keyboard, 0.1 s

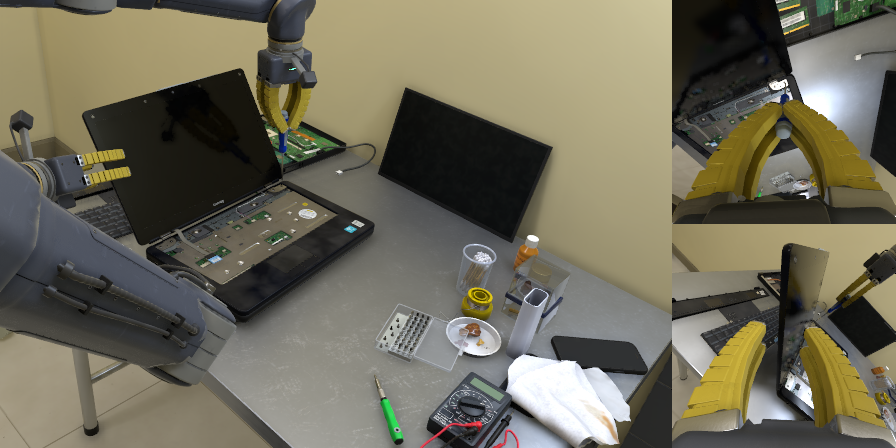R -328 523 925, 34 29 90, 86 -47 -18, 47. L -48 511 1142, 4 100 3, 80 -5 60, 0. Camera 1428, 6 54 84, 99 -11 0

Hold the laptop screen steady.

R> d2 f1 w4 x1 L> f1
